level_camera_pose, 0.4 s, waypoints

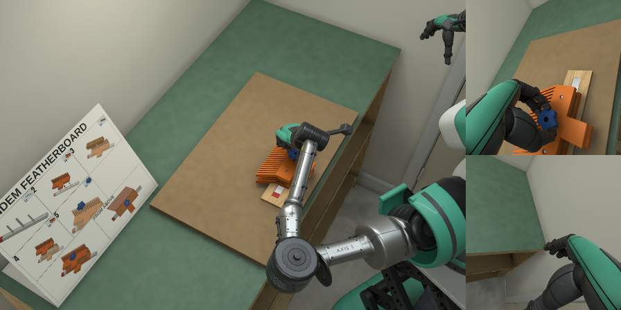R 587 1021 1181, 0 100 -1, -36 1 93, 96, tips 15 -12 123, 21 106 124, 4 106 125, -13 107 122, -28 104 102. L 168 1151 895, -1 100 -1, 28 0 -96, 23, tips 17 -26 124, 25 -67 125, 6 -61 125, -10 -43 56, -22 -42 51. Base. Camera 2109, 0 79 61, 100 0 0
R647755545500600499464501593096t500500500i500500500m500500500r500500500l500500500 L542788474499600499528500404023t500500500i500500500m500500500r500500500l500500500 B500500500

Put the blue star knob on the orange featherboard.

R647755545500600500463501593096 L543788474499600500449499414009t498485496i498509498m501506497r500501500l501501501
